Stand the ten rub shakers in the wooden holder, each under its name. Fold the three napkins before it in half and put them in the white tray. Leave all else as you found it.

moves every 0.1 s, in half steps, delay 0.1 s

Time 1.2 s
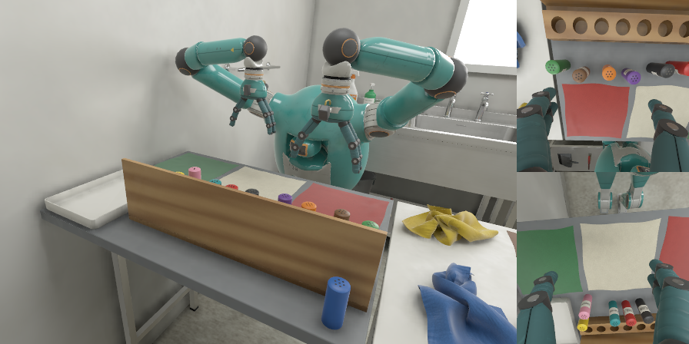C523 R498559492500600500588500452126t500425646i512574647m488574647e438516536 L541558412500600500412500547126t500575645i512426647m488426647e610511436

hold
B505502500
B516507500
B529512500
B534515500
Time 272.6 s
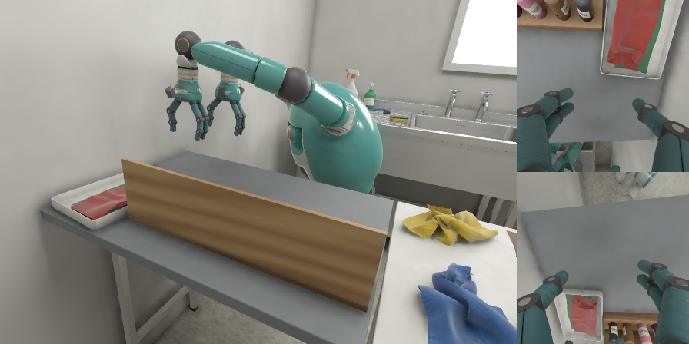C523 R475562499490599499588508452099t500441646i512557647m488558647e497519571 L449561467494600499412495548084t500552646i512450647m488450647e524523458

hold
hold
hold
hold
hold
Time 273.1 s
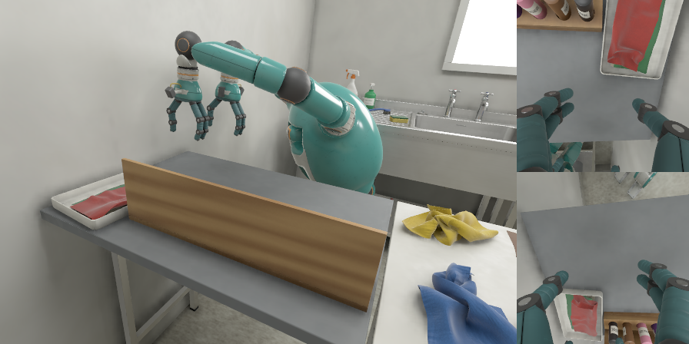C523 R475562499490599499588508452099t500441646i512557647m488558647e497519571 L449561467494600499412495548084t500552646i512450647m488450647e524523458

done
